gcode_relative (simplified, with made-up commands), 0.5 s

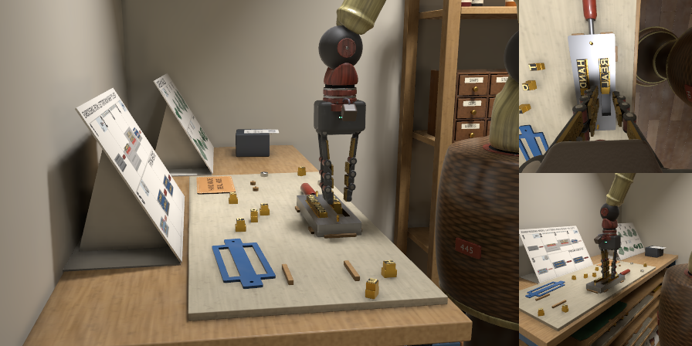R 419 -143 912, 0 1 -100, -92 39 0, 26. Base. Camera 1088 713 1197, -48 -85 -22, -87 50 -1

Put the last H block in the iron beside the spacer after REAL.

G91 G1 X43.9 Y107.8 Z12.7 A-0.3 B-0.3 C1.2 S26.5
